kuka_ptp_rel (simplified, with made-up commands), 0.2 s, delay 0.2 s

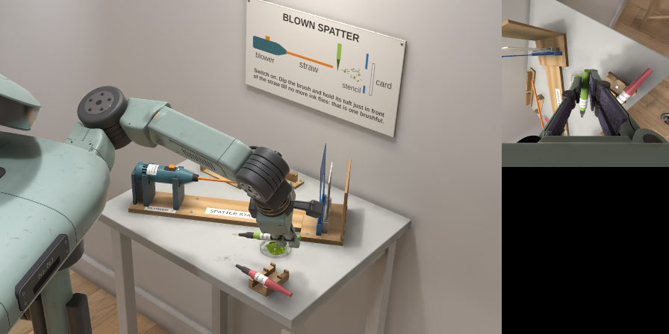R joints -3 114 77 118 94 99 -26, 546 -374 99, 53 -9 -84, -85 -5 -53, 13. Torso joints 522. Base. Camera -648 -603 956, 84 21 -50, 26 -97 2

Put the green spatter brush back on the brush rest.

PTP_REL {A1 3.66, A2 -0.61, A3 3.34, A4 -1.05, A5 0.42, A6 0.50, A7 3.57}
GRIP(8.0)
